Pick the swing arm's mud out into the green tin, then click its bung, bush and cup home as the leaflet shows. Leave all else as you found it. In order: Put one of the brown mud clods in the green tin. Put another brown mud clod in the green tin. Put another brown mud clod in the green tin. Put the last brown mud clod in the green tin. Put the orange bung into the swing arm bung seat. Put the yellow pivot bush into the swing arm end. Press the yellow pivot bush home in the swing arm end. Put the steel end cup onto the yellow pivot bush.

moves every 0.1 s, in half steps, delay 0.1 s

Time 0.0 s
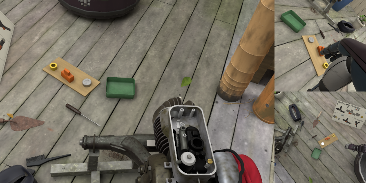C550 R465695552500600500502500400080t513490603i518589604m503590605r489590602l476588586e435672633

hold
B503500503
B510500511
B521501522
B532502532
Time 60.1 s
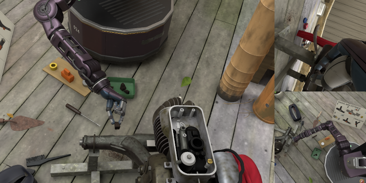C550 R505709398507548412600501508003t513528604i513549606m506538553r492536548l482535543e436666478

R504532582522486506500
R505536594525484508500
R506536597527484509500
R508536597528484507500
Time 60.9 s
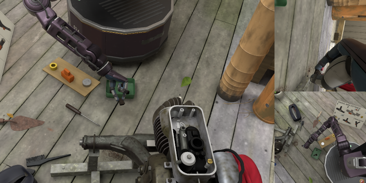C550 R508726439517577439595504530003t513528604i513549606m506538553r492536548l482535543e428657481

R507538595527484509500e501498498
R509538596527484509500
R509538596528484507500
R507542590526486506500
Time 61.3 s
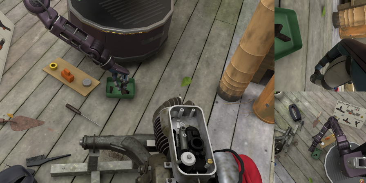C550 R510733457518587454592502540003t513528604i513549606m506538553r492536548l482535543e428657481

R507548581522486506500
R504558555516490503500
R501564530510496503500
R501560512
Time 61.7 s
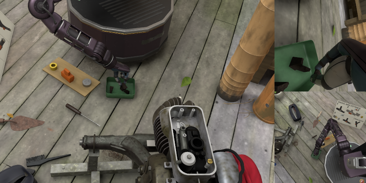C550 R510745469518592466589500546003t513528604i513549606m506538553r492536548l482535543e432664482

R502548505
R500526500
R500508500
hold
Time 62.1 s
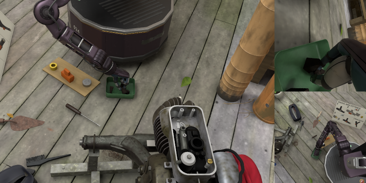C550 R511752470518593467589500546003t513528604i513549606m506538553r492536548l482535543e434668482

hold
R500500500t502509497i502491497r500501499
Rt501503499i501497499r500500499
Rt500499500i500501500r500499500
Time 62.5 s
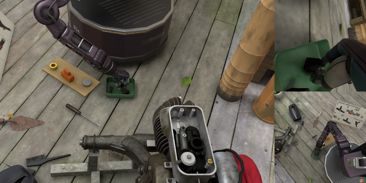C550 R511752470518593467589500546003t513527604i514549606m506538553r492536547l482535543e434668482

Rt499497500i499503500r500500501
Rt500495500i499505500
Rt500483500i499518499m500500502r500500501l500499503
Rt500476500i499525499m500499506r500497503
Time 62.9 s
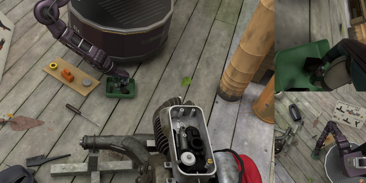C550 R511752470517593467589500546013t513521605i513557606m506538553r492536548l482535543e434668482

Rt500481500m500500505r500498505l500498505
Rm500500505r500500504l500500503
Ri500503500m500500504r500500503l500500502
Rl500500501
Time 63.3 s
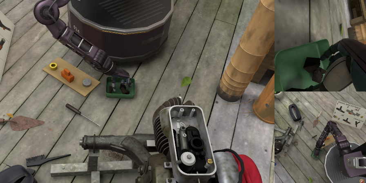C550 R511752470518593467589500546042t513502605i512577605m506537560r492534553l482534548e434668482

Rr500500502l500500501
R500496500m500500501r500500502l501499502
R499476502
R499452502500498500500
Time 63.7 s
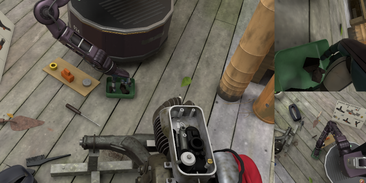C550 R511750470518593467589500546042t513502605i512577605m506537562r492534555l482533550e433667482

R496432503499492502500
R492424503500484504500
R487438503502474505500
R483462503503466508500
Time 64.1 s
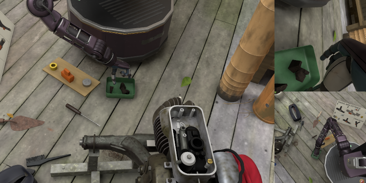C550 R509736470519593469583502556042t513502605i512577605m506537562r492533555l482533550e430655477

R479472503502462510500
R473476505502462510500
R468478506501464507500
R462480506501464507500
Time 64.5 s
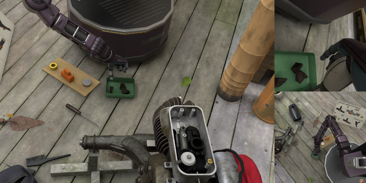C550 R502731472521595476562507578042t513502605i512577605m506537562r492533555l482533550e430648475

R454482507502462510500
R450484507502462510500
R446484509502462510500
R444486510502464510500
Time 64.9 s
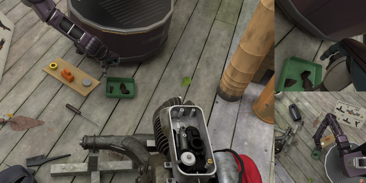C550 R493727473520596481541509591042t513502605i512577605m506537562r492533555l482533550e428641474

R442490509502464510500
R441492511502464510500
R439494510500462509500
R439494510500462509500
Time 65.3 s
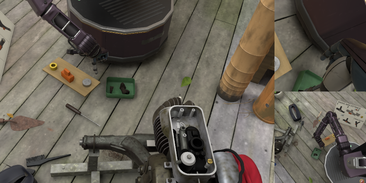C550 R478726476518598488511510599042t513502605i512577605m506537562r492533555l482533550e426635474

R439498510502464510500
R439500510502464510500
R441502511502464510500
R444504510499462511500
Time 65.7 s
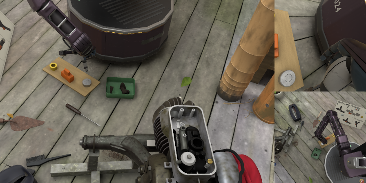C550 R466726478515599493484509598042t513502605i512577605m506537562r492533555l482533550e426631475

R448508510499462511500
R451512509502464510500
R455514509502464510500
R460518509502464510500
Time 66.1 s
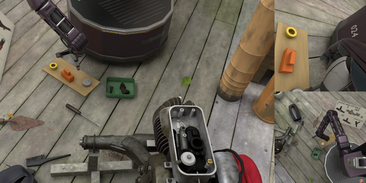C550 R456728480510599497460507591042t513502605i512577605m506537562r492533555l482533550e426631475

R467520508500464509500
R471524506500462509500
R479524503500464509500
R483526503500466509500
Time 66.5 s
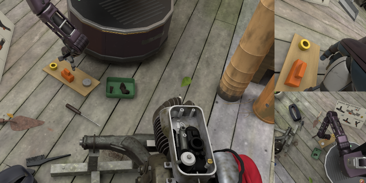C550 R450733482504600499437503577042t513502605i512577605m506537562r492533555l482533550e426637475

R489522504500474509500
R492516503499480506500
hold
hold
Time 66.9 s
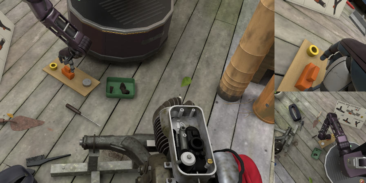C550 R448736482500600500426501567042t513502605i512577605m506537562r492533555l482533550e426642476

hold
hold
R498480517501496498500
R498466535500492496500
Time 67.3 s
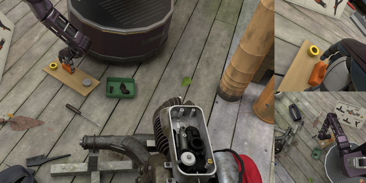C550 R448734484501600500425501566042t513502605i512577605m506537562r492533555l482533550e426640476

R496482554498496495500
R495510560497502496500
R497522543499498502500
R501520516504492506500
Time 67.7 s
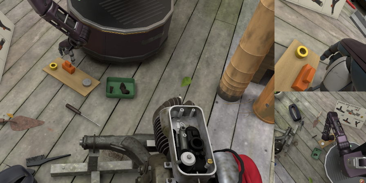C550 R447735494503600498424503565042t513502605i512577605m506537562r492533555l482533550e425639477

R503512504504494506500
hold
hold
hold
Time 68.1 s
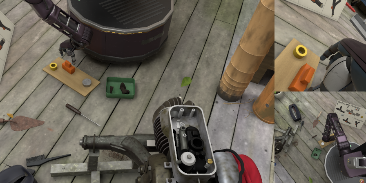C550 R447736494500600500422500563042t513502605i512577605m506537562r492533555l482533550e425643477

hold
R499508502t500504500i501494500
R500518504
R500528504t500504500i500494500
R501532503t500504500i500494500
R501526503i500495500
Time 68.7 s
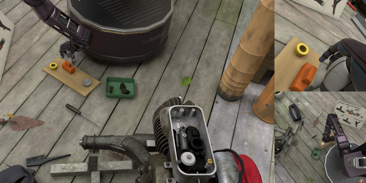C550 R447741495500600500422500563035t513506605i513570605m506537562r492533555l482533550e426647478

R499518502t500503500i500495500
R500510500t500504500i500495500
R500504500t500504500i500495500
Rt500504500i500495500
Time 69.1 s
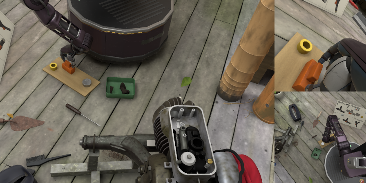C550 R447745495500600500422500563028t513510605i513564605m506537562r492533555l482533550e426650479

Rt500504500i500495500
Rt500504500i500496500
Rt500505500i500496500
Rt500505500i500495500
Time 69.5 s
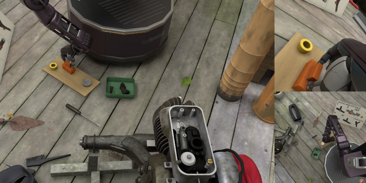C550 R447745495500600500422500563020t513514605i513559605m506537562r492533555l482533550e426650479

Rt500502500
Rt501512498i502488497m500500499r500500499l500500499
Rt502525493i504477491m500500497r500500498l500500498
R500496500t504536486i506468484r500500497
R501476498498500499500m500500497l501500498
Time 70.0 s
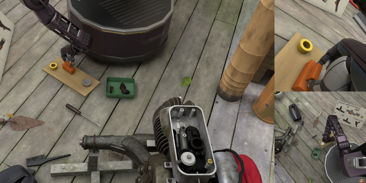C550 R447745495500600500422500563016t513517604i515556605m506537560r492533554l482533549e426650479

R504454496494500499500t504535486i504468483m500500497r500500498l501500498
R512440486482502496500r500500498
R520438474471504490500m500500497r500500498l500500498
R528442462466506488500
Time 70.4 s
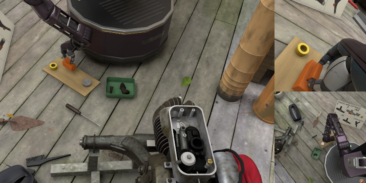C550 R449735492503600491423508563016t513518604i513556605m506537557r492533551l483533547e425638477

R534452454466508488500m500500498r499500498l500500498
R540456446466512488500m500500498r499500498
R543462439467514486500
R549464433468516484500
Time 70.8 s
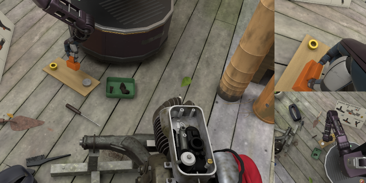C550 R456724481510594466429531563016t513518604i513556605m506537554r492533549l482533545e425630475

R551468429470516483500m500501499r500501499l500501499
R552470425472516480500
R551472423473518478500
R551474423477518475500
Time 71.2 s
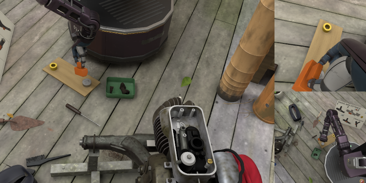C550 R467717465516582446442553562016t513518604i513556605m506538553r492534548l482534544e426628475

R551478425477518473500
R549480428481518471500
R547482432484518470500i506468484r500501499l500501499
R543484434486518469500
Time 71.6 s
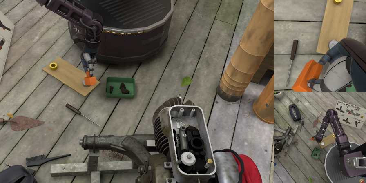C550 R478712449523569432464571560016t513518604i513556605m506538553r492534548l482534544e426629474

R543486436486518469500
R540486442489518468500
R536488444490518466500
R532490449492516467500r500501500
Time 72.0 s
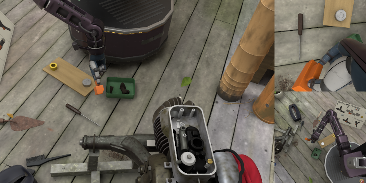C550 R488709434528556422493582556016t513518604i513556605m506538553r492535547l482535543e427631474

R530492452493516465500
R531492455494516466500
R528492456494516466500
R527494458494516466500
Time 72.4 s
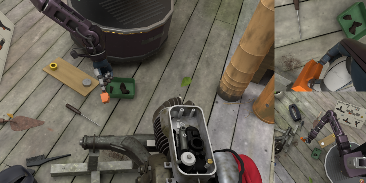C550 R494707424530545416520583552016t513518604i513556605m506538553r492536547l482535543e427634473

R526494461495516464500
R523496462495516464500
R521496466495516464500
R520498468494514466500
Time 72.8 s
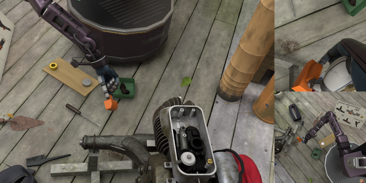C550 R499706415530534411547576545016t513518604i513556605m506538553r492536547l482535543e428638473

R520496469494514466500
R520496469495516464500
R519498471497516465500
R519500471497514465500
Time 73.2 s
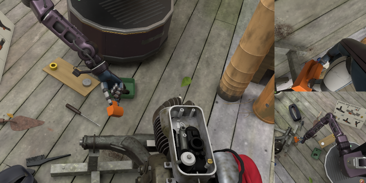C550 R503705409528525407567564538016t513518604i513556605m506538553r492536547l482535543e429646474

R516498472495514464500
R515498474494516466500
R514500476494516466500
R514500476493516465500
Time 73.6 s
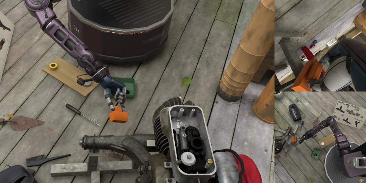C550 R506705403523516404585545528016t513518604i513556605m506538553r492536547l482535543e432662480

R511500477493516465500
R511502478493516465500
R512502479493516465500
R512502479494516468500
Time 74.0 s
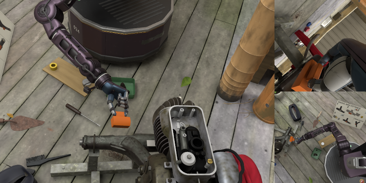C550 R508705398514506401597520515016t513518604i513556605m506538553r492536547l482535543e440678487

R512500481494514468500
R508500484494512475500
R505500489495508482500
R504500496498504490500
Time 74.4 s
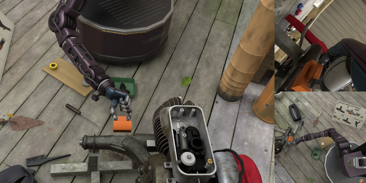C550 R510705394506501400600501506016t513518604i513556605m506538553r492536547l482535543e449687491

hold
R500500500
hold
R500500500497500501500
R502500496496502500500
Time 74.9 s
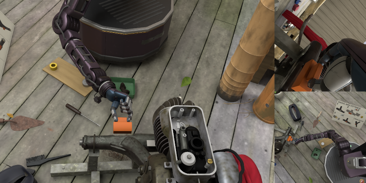C550 R510705394505500400600500505016t513518604i513556605m506538553r492536547l482535543e450688491

R502500492496502500500
R501498489496502500500
R502498487497500501500
R502498487
